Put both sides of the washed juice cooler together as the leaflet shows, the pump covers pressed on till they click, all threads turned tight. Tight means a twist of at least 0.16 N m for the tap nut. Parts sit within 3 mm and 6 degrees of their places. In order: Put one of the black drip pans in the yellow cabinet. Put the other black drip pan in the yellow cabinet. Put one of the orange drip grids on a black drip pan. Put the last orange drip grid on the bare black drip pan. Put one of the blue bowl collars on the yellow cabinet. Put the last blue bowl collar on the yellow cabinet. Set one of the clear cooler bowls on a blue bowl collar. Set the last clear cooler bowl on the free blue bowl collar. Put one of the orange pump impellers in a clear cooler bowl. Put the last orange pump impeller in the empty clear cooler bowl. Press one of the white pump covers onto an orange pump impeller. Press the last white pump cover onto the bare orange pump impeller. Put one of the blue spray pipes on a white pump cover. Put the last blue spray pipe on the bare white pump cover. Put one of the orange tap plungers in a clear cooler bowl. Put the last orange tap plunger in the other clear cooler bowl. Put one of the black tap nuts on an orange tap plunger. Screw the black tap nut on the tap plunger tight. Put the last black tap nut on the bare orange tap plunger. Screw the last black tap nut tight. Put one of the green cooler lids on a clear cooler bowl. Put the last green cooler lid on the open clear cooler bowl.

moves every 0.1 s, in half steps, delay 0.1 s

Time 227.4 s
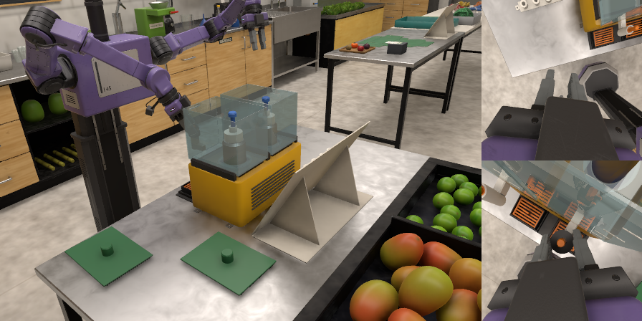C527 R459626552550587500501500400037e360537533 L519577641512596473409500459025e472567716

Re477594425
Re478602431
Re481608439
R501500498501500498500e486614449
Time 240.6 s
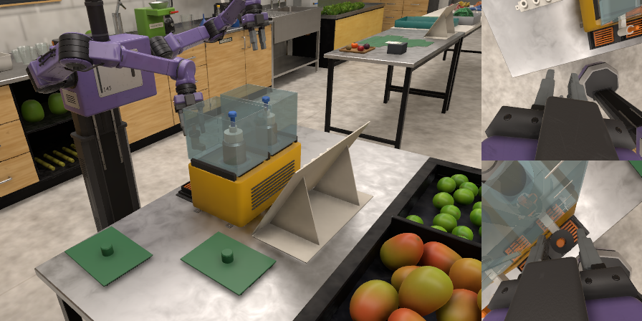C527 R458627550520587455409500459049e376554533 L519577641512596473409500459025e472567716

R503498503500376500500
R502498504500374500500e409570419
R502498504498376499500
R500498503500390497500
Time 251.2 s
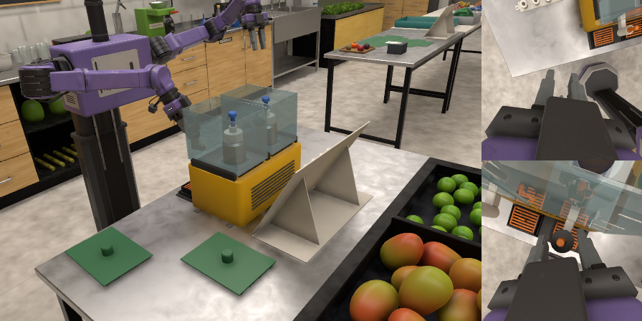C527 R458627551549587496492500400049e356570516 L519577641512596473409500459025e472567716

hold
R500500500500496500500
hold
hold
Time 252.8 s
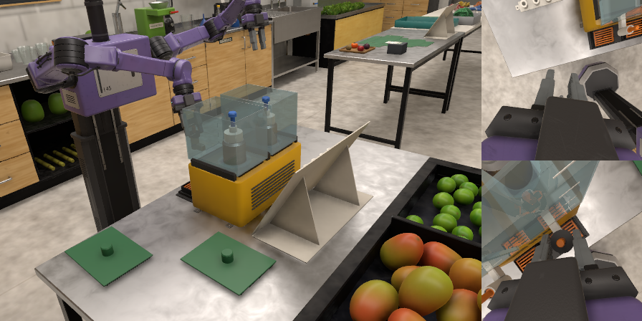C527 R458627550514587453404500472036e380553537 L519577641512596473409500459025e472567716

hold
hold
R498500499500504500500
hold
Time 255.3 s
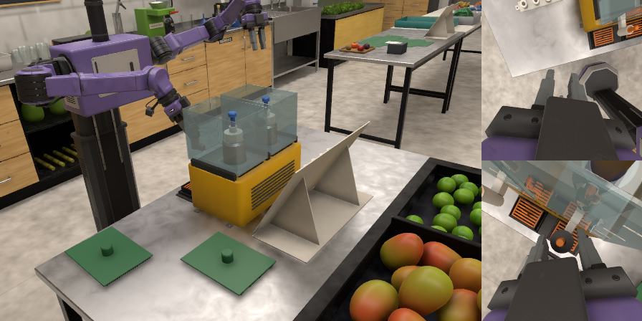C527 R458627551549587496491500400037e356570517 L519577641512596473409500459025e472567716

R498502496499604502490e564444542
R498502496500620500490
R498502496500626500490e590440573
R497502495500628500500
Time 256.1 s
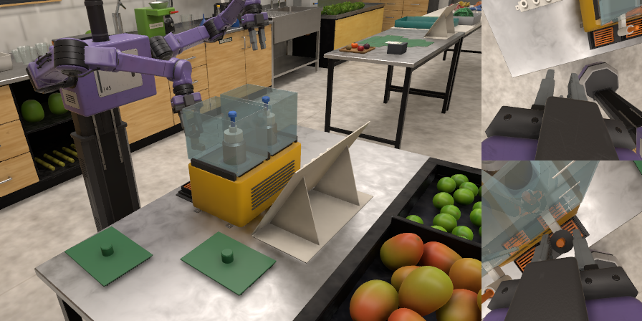C527 R458627550514587453404500473037e380554537 L519577641512596473409500459025e472567716

R498500499500532500500
hold
hold
hold
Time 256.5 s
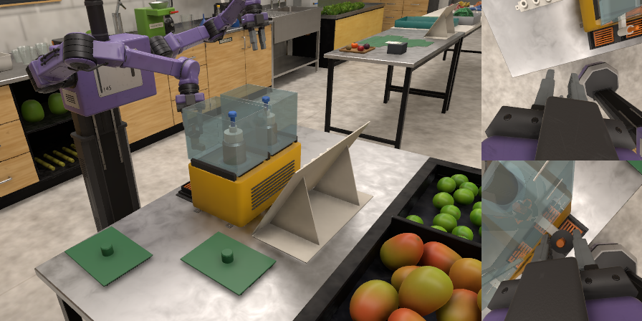C527 R457627550507587451401500486037e383553540 L519577641512596473409500459025e472567716

hold
R500500500500476500512e486510477
R503500500500448500500
R503502500500416500500e445530429
R502500501500394500500
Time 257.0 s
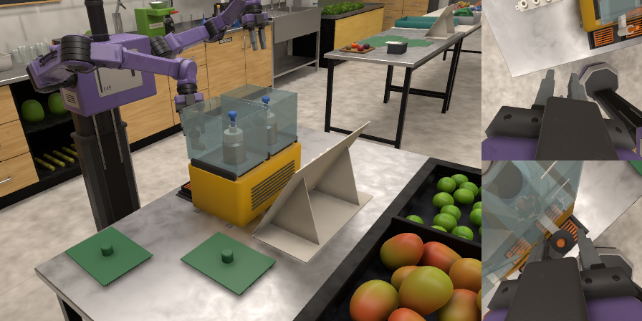C527 R458627550517587454406500466049e379555535 L519578641512596473409500459025e472567716

R502500501500382500500e415556408
R502498504500376500500
R502498504500374497500
R502498504500374497500e410566436
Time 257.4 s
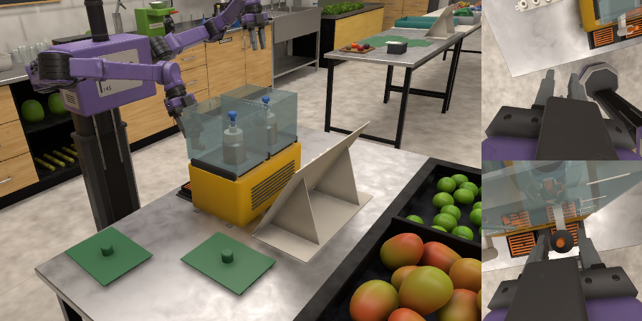C527 R458627551541588474446500416049e365563522 L519577641512596473409500459025e472567716

R500498503500388497500
R502498501500410497500
R500498500500442497500
hold
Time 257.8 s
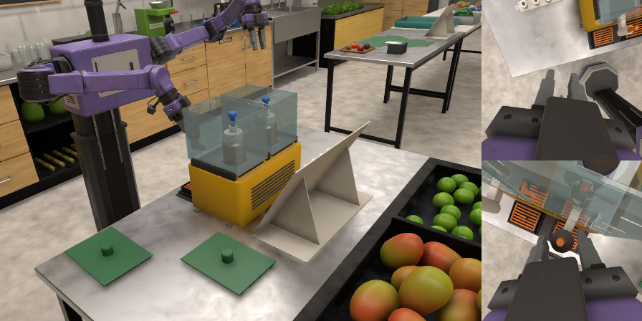C527 R458627551549587498495500400049e356571516 L519577641512596473409500459025e472567716

R500500500
R500500500500496500500
hold
R500500500
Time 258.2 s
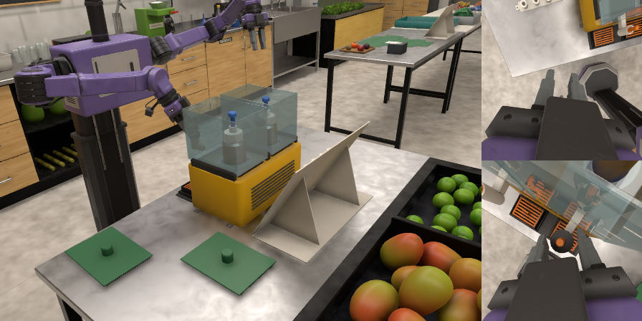C527 R458627551550587501501500400049e355571516 L519577641512596473409500459025e472567716

R500500500500504500460
R500502500500524500460e513494506
R501502498499550502463
R500502497499582502500e546462526
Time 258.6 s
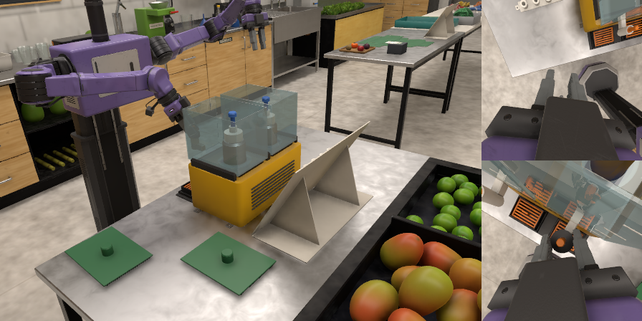C527 R458627551549587496491500400037e356570517 L519577641512596473409500459025e472567716

R500502497500604500500
R498502496500618500500e582444558
R498502496500626500500
R498502496500628500500e596444585
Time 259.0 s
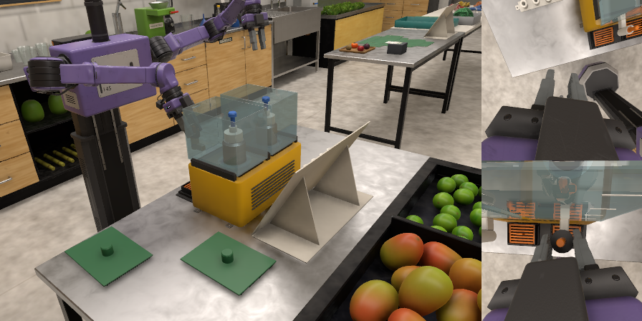C527 R458627551538587470438500422037e367562524 L519577641512596473409500459025e472567716

R497502497499626502500
R497502497497610500500e577462588
R497502497497590500500
R498502499497558500500
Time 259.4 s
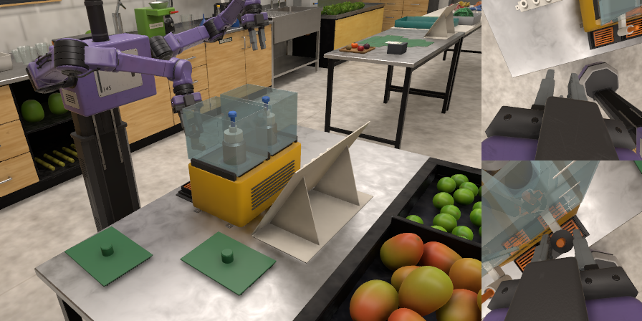C527 R458627550514587453404500472037e380554537 L519578641512596473409500459025e472567716

hold
R498502499500514500500
hold
hold
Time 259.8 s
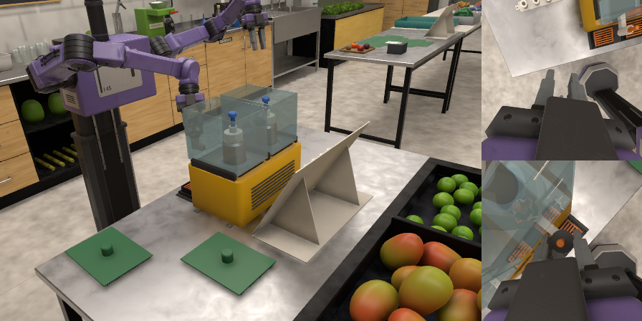C527 R457627550507587451401500486037e383553540 L519577641512596473409500459025e472567716

hold
R501502498500476500512e487510478
R501502498500448500500
R503502500500416500500e447530430
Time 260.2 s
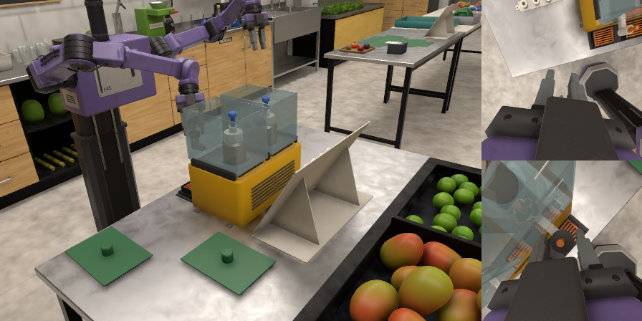C527 R458627550511587452403500477049e381554538 L519577641512596473409500459025e472567716

R502500501500394500500
R503498503500382500500e417556410
R503498503500374500500
R503498503500372500500
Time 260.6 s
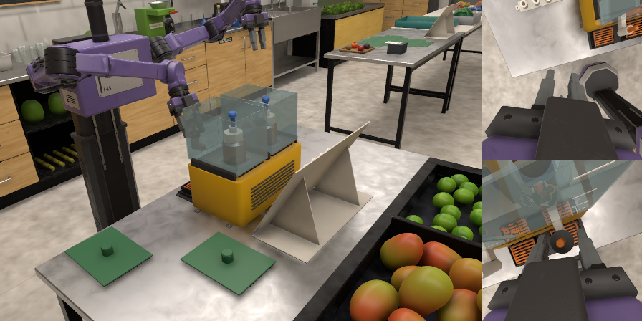C527 R458627551536587467432500427049e369561525 L519577641512596473409500459025e472567716

R503498503500374497500e410564436
R500498503500390497500
R500498503500410497500e448550468
R500498500500442497500
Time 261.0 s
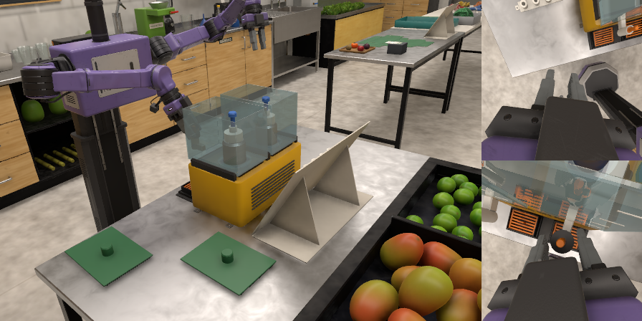C527 R458627551548587494487500401049e357570517 L519577641512596473409500459025e472567716

hold
hold
hold
hold
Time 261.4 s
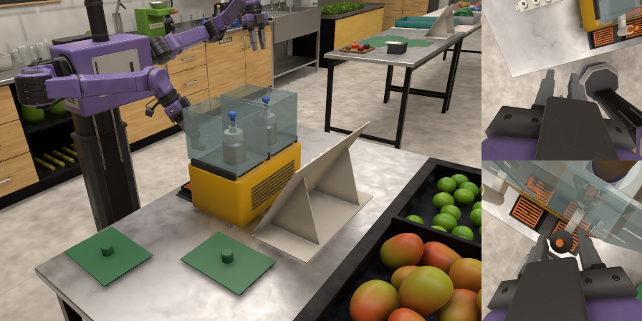C527 R458627551550587501501500400049e355572516 L519577641512596473409500459025e472567716

hold
R500502500499524502460
R500502500499550502460e525472514
R500500500499582502460
R498500499500604500500e567450542
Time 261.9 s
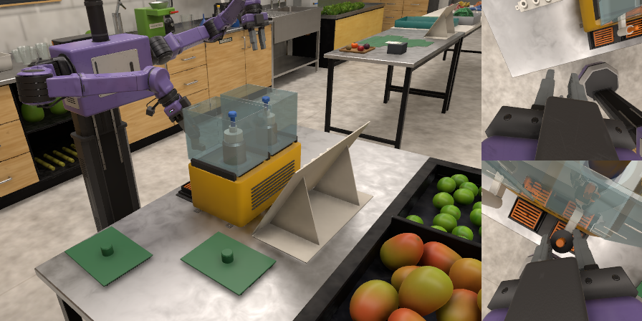C527 R458627551549587493486500401037e358569518 L519577641512596473409500459025e472567716

R497502497500620500500
R498502496498626499500e590440573
R495502496498628499500
R495502496498626499500e589450593
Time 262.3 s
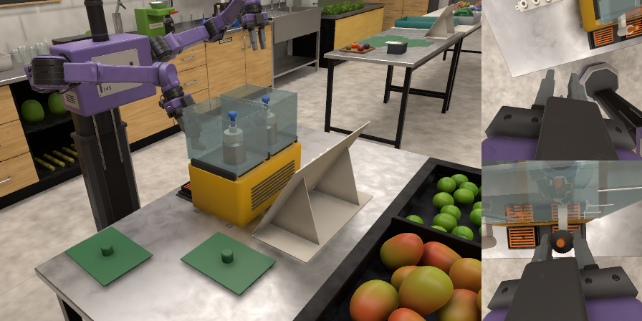C527 R458627551535587467431500427037e371559527 L519577641512596473409500459025e472567716

R497500497497612500500
R498500499497590500500
R498500499497558500500e539486550
hold
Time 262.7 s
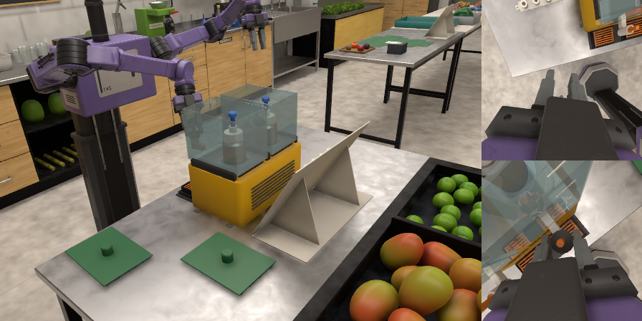C527 R458627550511587452403500477037e382554539 L519577641512596473409500459025e472567716

R498500499500512500500
hold
hold
hold
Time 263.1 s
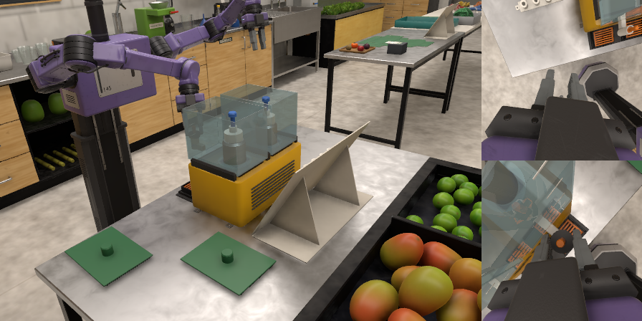C527 R457627550507587451401500485037e383554540 L519577641512596473409500459025e472567716

R500500500500476500512
R502500501500448500500e470514458
R503500500500416500500
R502500501500394500500e432544417
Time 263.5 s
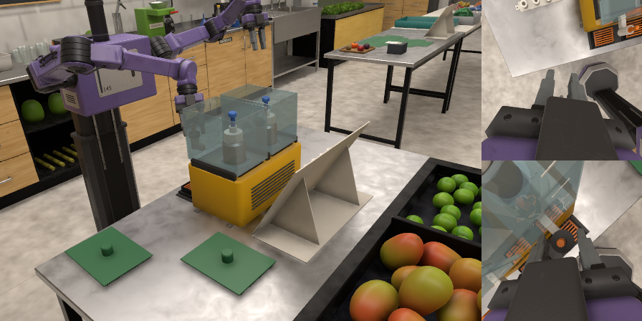C527 R458627551517587454406500465049e379555535 L519577641512596473409500459025e472567716

R502500501500382500500
R502498504500376500500e410566414
R503498503498374499500
R502498504498376499500
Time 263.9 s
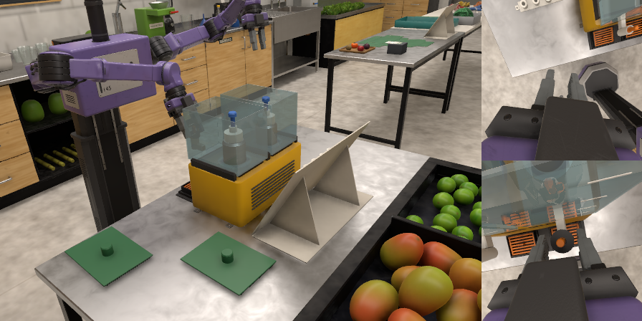C527 R458627551541587474446500416049e365564522 L519577641512596473409500459025e472567716

R502498501500390497500e429558454
R502498501500410497500
R500498500500442497500
hold
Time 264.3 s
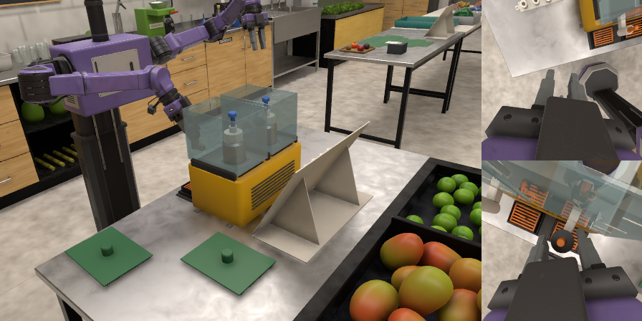C527 R458627551549587498496500400049e356572516 L519577641512596473409500459025e472567716

hold
R502500501500496500500
hold
R500500500
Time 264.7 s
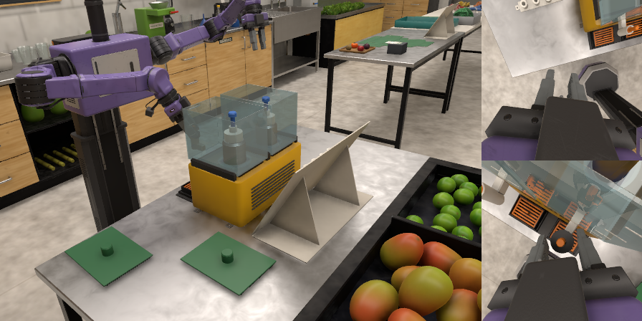C527 R458627551550587500501500400049e355572516 L519577641512596473409500459025e472567716

hold
R497500500500504500460
R498500499500524500460
R498502499500550500464e524478512
R500502497502582501500
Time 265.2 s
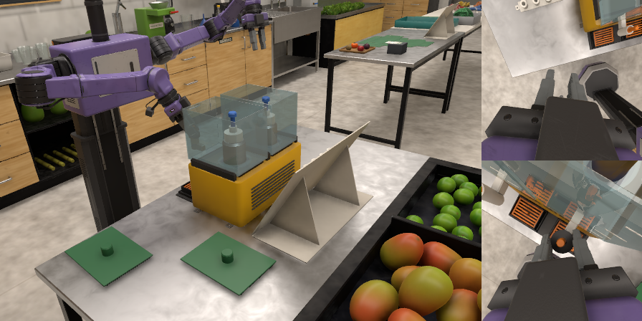C527 R458627551550587497495500400036e356571517 L519577641512596473409500459025e472567716

R498502496502604501500e565452541
R498502496500620500500
R497502497500626500500e590438573
R497502497500628500500
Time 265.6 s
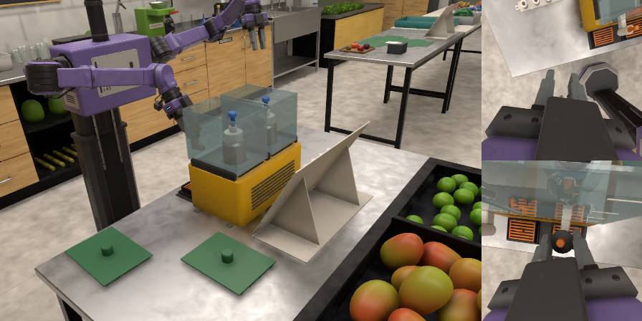C527 R458627551541587473444500417036e367562524 L519577641512596473409500459025e472567716

R495502496500626500500e590452591
R497502497500610500500
R497502497500590500500
R498502499500558500500
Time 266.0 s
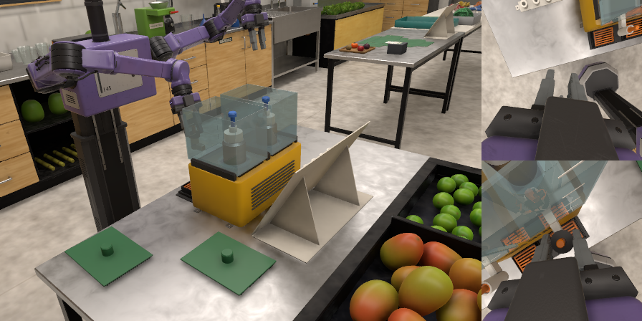C527 R457627550516587454406500467036e380555536 L519577641512596473409500459025e472567716

hold
hold
hold
R500502500499502502500
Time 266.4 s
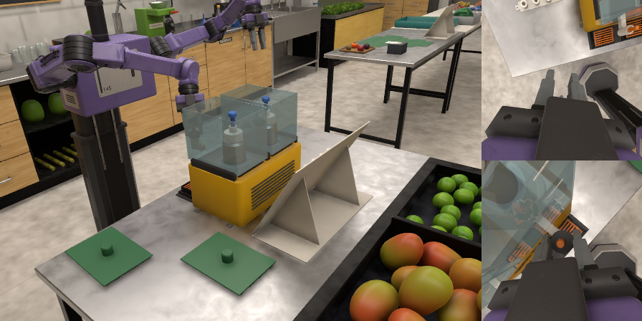C527 R457627550507587451401500485036e382554540 L519577641512596473409500459025e472567716

hold
hold
hold
R500502500500476500513e486510477
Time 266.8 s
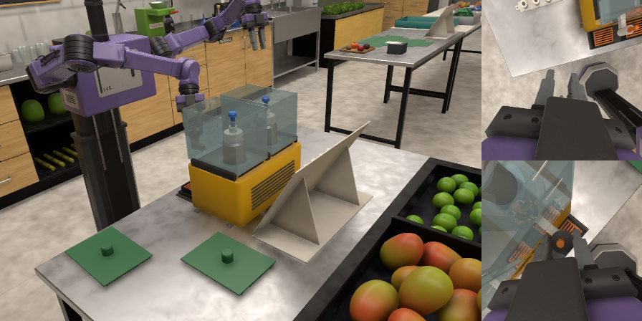C527 R457627550507587451401500486036e383554540 L519577641512596473409500459025e472567716

R503502500500448500500
R503500500500416500500e444530428
R503498500500394500500
R502500501500382500500e415558408
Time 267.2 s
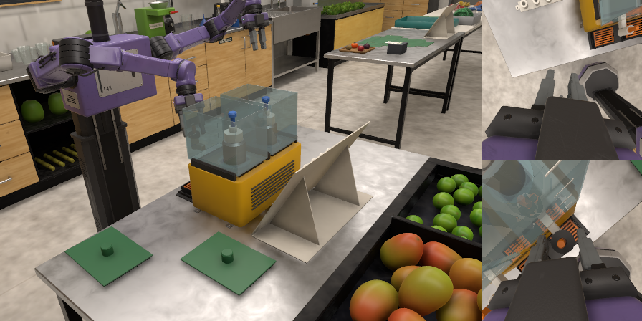C527 R458628550520587455409500459049e376557532 L519578641512596473409500459025e472567716

R502498504498376499500
R502498504498374499500e405566423
R502498504500376497500
R502498501500390497500e429562454
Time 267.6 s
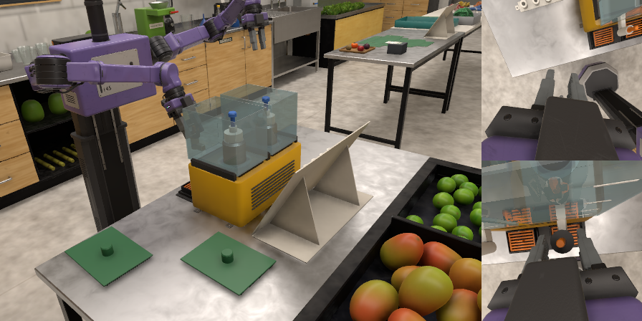C527 R458628551543587477453500412049e362567520 L519577641512596473409500459025e472567716

R500498500500410497500
R500500500500440497500
R500500500
hold
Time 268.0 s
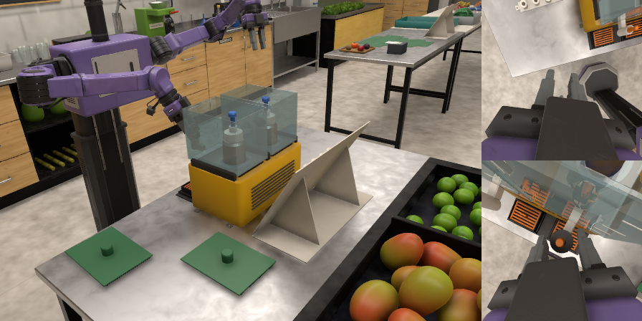C527 R458627551550587499498500400049e355573516 L519577641512596473409500459025e472567716

hold
hold
hold
R498500499499522502460
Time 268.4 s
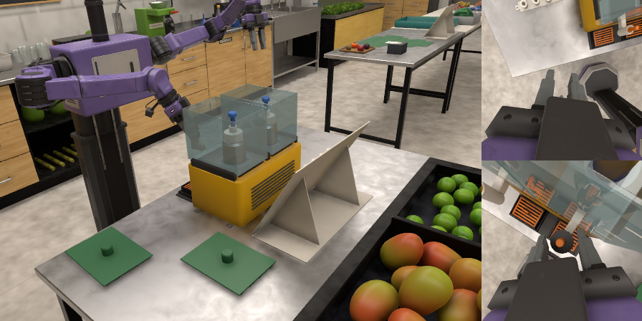C527 R458627551550587501501500400049e355573516 L519577641512596473409500459025e472567716

R500500497499544502460
R501500498499562502460e532468517
R500500497500572500490
R500500497500576500490
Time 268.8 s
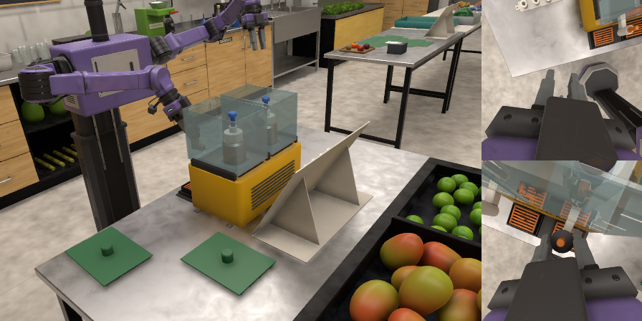C527 R458627551548587487474500403037e359569518 L519577641512596473409500459025e472567716

R498500496500578500490e554462536
R498500496500580500500
R500500497500580500500
R498502499500580500500e561464552
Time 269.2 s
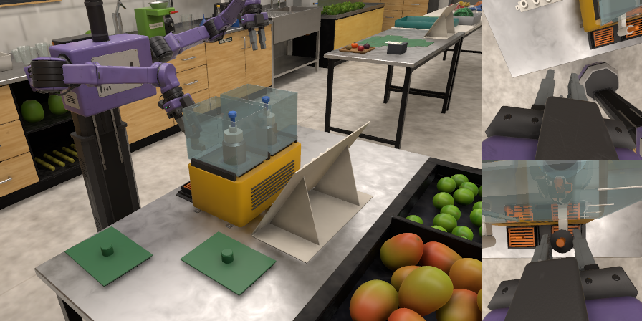C527 R458627551538587469437500422037e367563524 L519577641512596473409500459025e472567716

R498500499500580500500
R497500497500580500500
R498502499500578500500e556472561
R497500497497576500500
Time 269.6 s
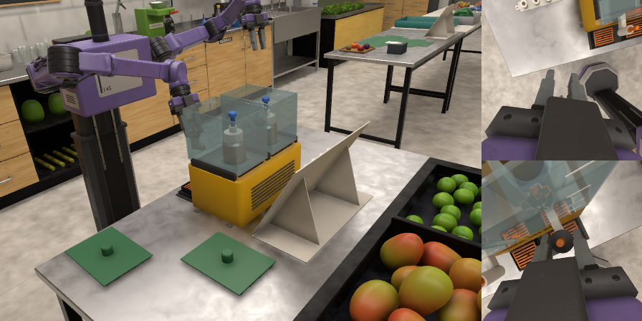C527 R458627550522587456410500456037e377557532 L519577641512596473409500459025e472567716

R498500499497568500500e545486555
R498500499499548502500
R498502499500528500500
hold
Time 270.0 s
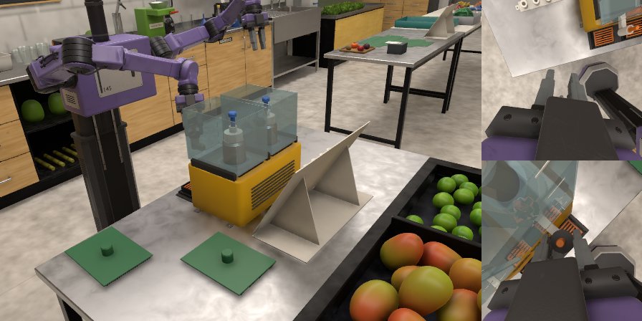C527 R457627550508587451401500485037e382555539 L519577641512596473409500459025e472567716

hold
hold
R500500500
R500500500500496500512
R500500500500476500500
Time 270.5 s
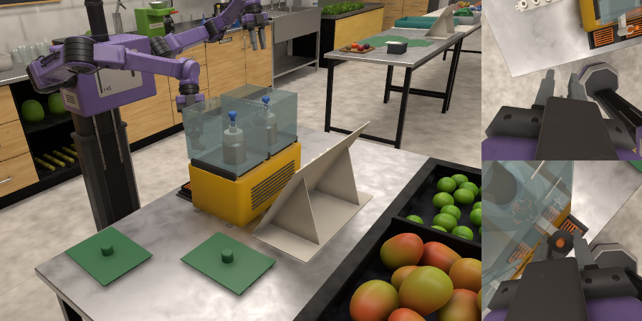C527 R457627550507587451401500486037e383555540 L519577641512596473409500459025e472567716

R500500500500450500500e469510460
R502500501500418500500
R502500501500396500500e427540416
R502500501500382500500
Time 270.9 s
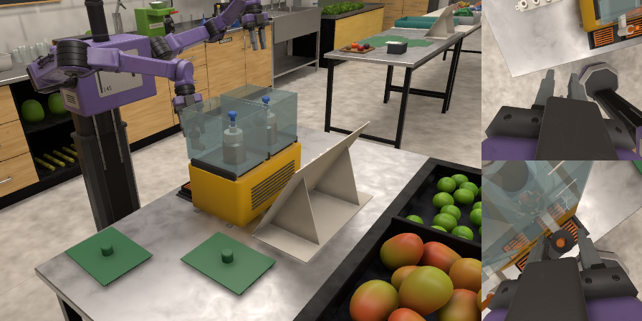C527 R458628551523587457412500453049e376557532 L519577641512596473409500459025e472567716

R503498503500374500500e409566413
R503498503498372499500
R502498504498374499500e412566437
R502498501500390497500
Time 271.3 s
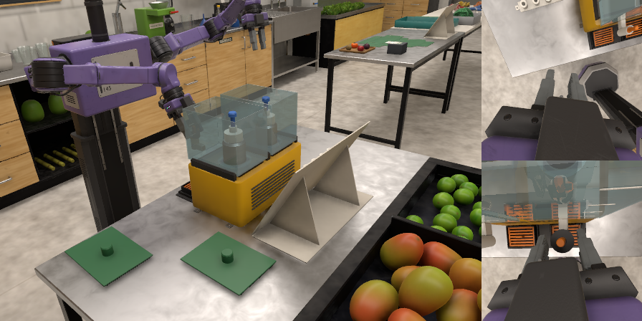C527 R458628551544587481460500408049e362567520 L519577641512596473409500459025e472567716

R502498501500410497500
R500498500500442497500
R500500500
hold
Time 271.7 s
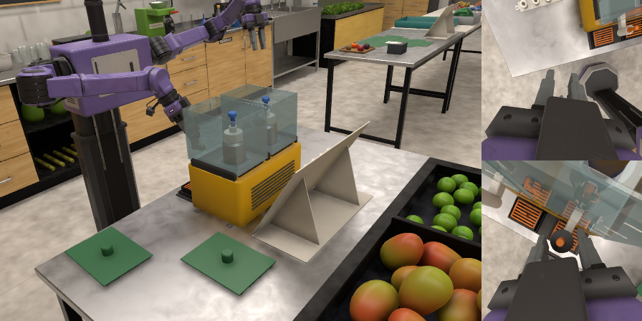C527 R458627551549587499499500400049e355572516 L519577641512596473409500459025e472567716

R502500501500496500500
hold
R500500500
hold
R499500502500502500460e498504499
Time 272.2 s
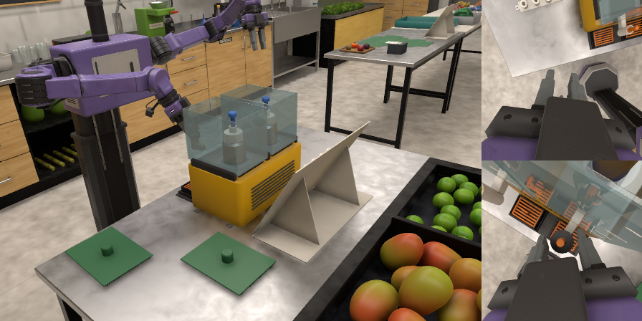C527 R458627551549587500500500400049e355572516 L519577641512596473409500459025e472567716

R498500499500520500460e506498502
R498500499500540500460
R498502499500560500490
R498502499500572500490e543468524
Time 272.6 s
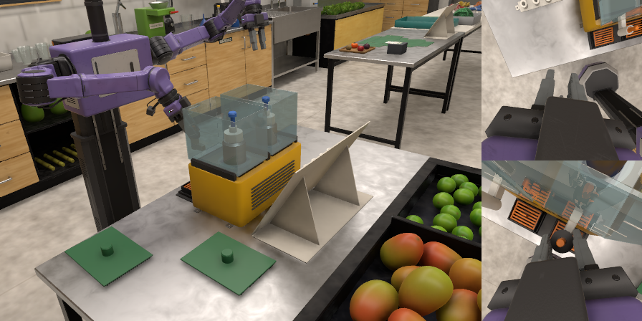C527 R458627551549587492485500401037e357571517 L519577641512596473409500459025e472567716

R498502499500578500490
R497502497500580500500
R498502496500580500500
R498502496500578500500e559462545
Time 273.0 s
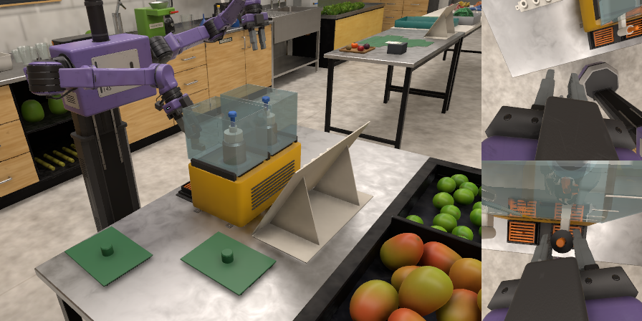C527 R458627551542587474446500416037e365564522 L519577641512596473409500459025e472567716

R498502496500566500500
R500500497500550500500
R500500497500498500490
R500500497500486500490
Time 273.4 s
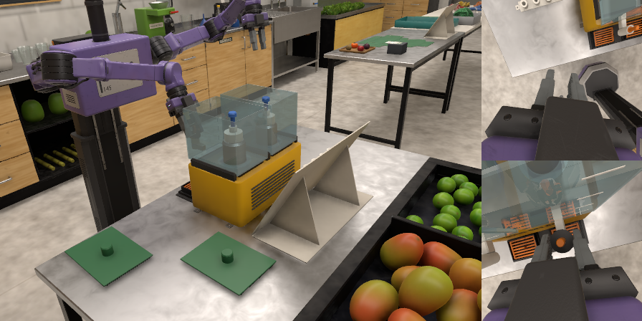C527 R458628551533587464426500432037e371561526 L519578642512596473409500459025e472567716

R498500499500482500490
R500500500500492500490
hold
R502500501500498500504
